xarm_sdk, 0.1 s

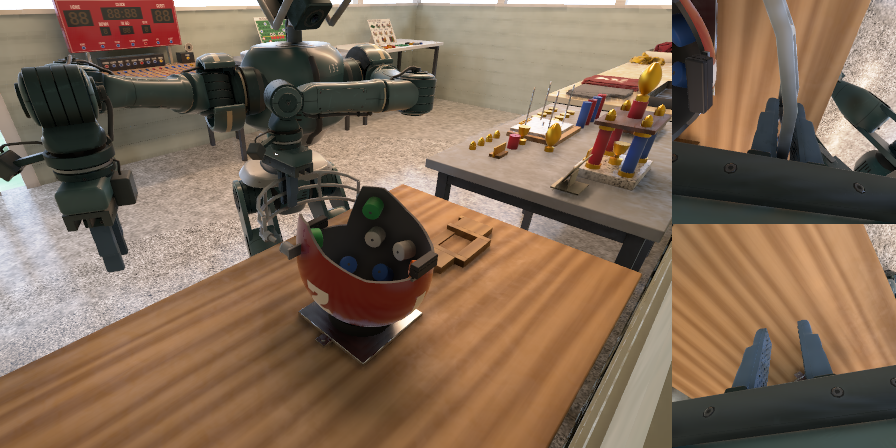R 505 -481 256, -1 -1 -100, -99 16 1, 28. L 334 -162 186, 0 -1 -100, -96 -27 1, 12. Base. Camera 1020 -420 556, -75 41 -51, 48 88 0
right.set_servo_cartesian([504.6, -480.5, 256.3, 179.6, -0.5, -99.3])
right.set_gripper_position(216)
left.set_servo_cartesian([334.2, -161.6, 185.9, 179.6, -0.5, -74.4])
left.set_gripper_position(91)
base.move(0.0, 0.0, 0.0)

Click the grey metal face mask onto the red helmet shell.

right.set_servo_cartesian([504.0, -480.7, 256.5, 179.6, -0.5, -99.3])
left.set_servo_cartesian([336.0, -160.9, 185.3, 179.6, -0.7, -74.5])
left.set_gripper_position(0)
base.move(-0.1, 0.0, 0.0)
